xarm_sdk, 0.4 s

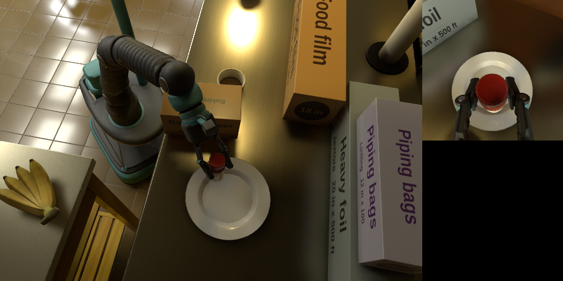R 732 65 1054, 79 -4 -61, -5 -100 0, 41. Camera 939 -105 1760, -35 25 -90, 56 83 1
arm.set_servo_cartesian([732.0, 64.5, 1054.3, 179.7, -52.7, -2.8])
arm.set_gripper_position(363)

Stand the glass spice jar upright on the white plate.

arm.set_servo_cartesian([754.0, 55.9, 1036.2, 179.9, -52.9, -3.8])
arm.set_gripper_position(263)
